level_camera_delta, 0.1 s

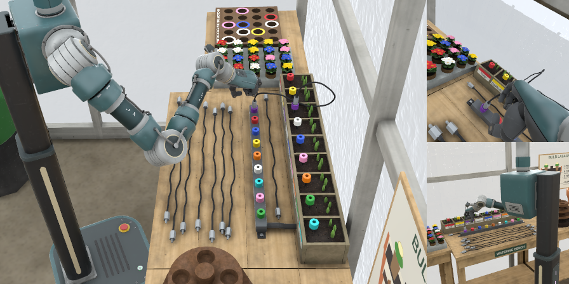R 78 1071 1428, 10 98 18, 96 -14 24, 14, tips 17 26 107, 17 68 107, 6 43 74, -10 40 66, -21 39 59. Base. Camera 1192, -2 67 74, 100 3 0

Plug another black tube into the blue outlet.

R480516507516518512500t500500500i500500500m500500500r500500500l500500500 B500500500
